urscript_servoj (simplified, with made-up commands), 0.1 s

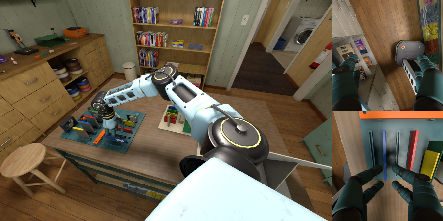R joints 89 36 -114 71 -82 68 -78, 557 -251 90, -2 -1 -100, 35 -94 1, 16, tips 19 -16 131, 19 16 131, -19 16 131, -19 -16 131. L joints 99 104 -96 139 -89 93 -55, 300 358 231, 0 0 -100, 0 -100 0, 112, tips 19 66 131, 19 -66 131, -19 -66 131, -19 66 131. Torso joints 754. Base. Head -55 44. Camera 101 -66 658, 41 -59 -70, -82 -57 0
right: servoj([1.5546, 0.6348, -1.9828, 1.2318, -1.4385, 1.1869, -1.3552])
right: rq_move(218)
right: set_thumb([0.019, -0.016, 0.131])
right: set_index([0.019, 0.016, 0.131])
right: set_middle([-0.019, 0.016, 0.131])
right: set_ring([-0.019, -0.016, 0.131])
left: servoj([1.7266, 1.8143, -1.6707, 2.4273, -1.5613, 1.6296, -0.9560])
left: rq_move(0)
left: set_thumb([0.019, 0.066, 0.131])
left: set_index([0.019, -0.066, 0.131])
left: set_middle([-0.019, -0.066, 0.131])
left: set_ring([-0.019, 0.066, 0.131])
set_torso([0.754])
set_base([0.000, 0.000, 0.0000])
set_head([-0.9583, 0.7686])

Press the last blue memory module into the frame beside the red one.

right: servoj([1.4966, 0.5361, -1.9675, 1.0926, -1.4280, 1.1609, -1.3883])
right: set_thumb([0.019, -0.017, 0.132])
left: servoj([1.7270, 1.8162, -1.6703, 2.4296, -1.5602, 1.6299, -0.9556])
set_base([0.000, 0.000, -0.0001])
